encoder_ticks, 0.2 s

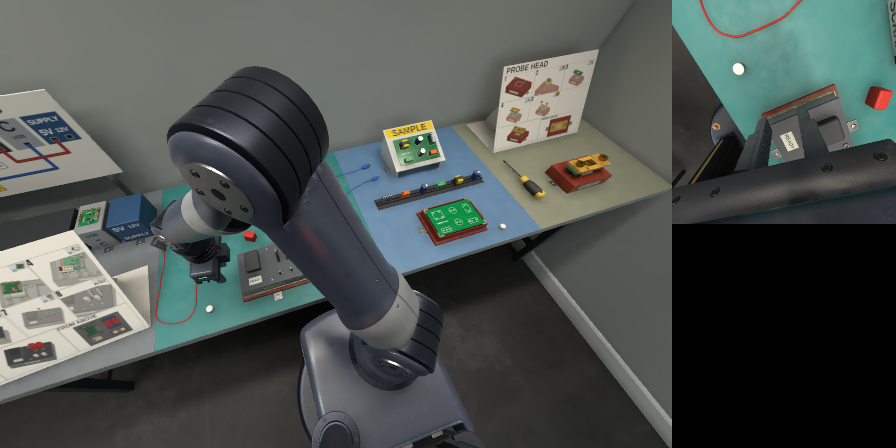R joints -50 36 96 0 45 146, 340 330 117, 4 4 -100, 99 -11 3, 32. Torso joints 540. Base. Head -17 57. Camera 7 134 732, 52 -16 -84, -30 -95 0
1483,2457,3140,2045,2560,3710,32,540,0,0,2048,1851,2696

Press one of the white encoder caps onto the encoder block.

1413,2519,3083,2045,2578,3625,32,540,0,0,2048,1851,2696
